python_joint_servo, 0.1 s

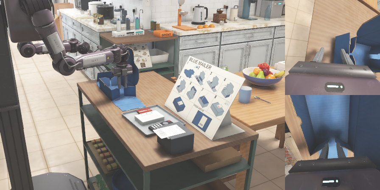R joints 15 -5 -12 79 -25 -94 -51, 505 -81 933, 0 0 -100, 100 -1 0, 26. L joints -9 11 8 97 -44 -44 47, 501 219 929, 55 -28 -79, 0 -94 34, 56. Torso joints 921. Base. Camera -98 -1612 1545, 40 84 -38, 90 -43 -1
right.servo_j([0.253, -0.089, -0.214, 1.373, -0.439, -1.640, -0.891])
right.gripper.move(0.026)
left.servo_j([-0.161, 0.190, 0.142, 1.700, -0.765, -0.770, 0.814])
left.gripper.move(0.056)
torso.move(0.921)
base.move(0.000, 0.000, 0.000)

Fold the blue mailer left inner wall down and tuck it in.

right.servo_j([0.253, -0.089, -0.214, 1.366, -0.438, -1.638, -0.891])
left.servo_j([-0.131, 0.134, 0.214, 1.668, -0.931, -0.696, 0.928])
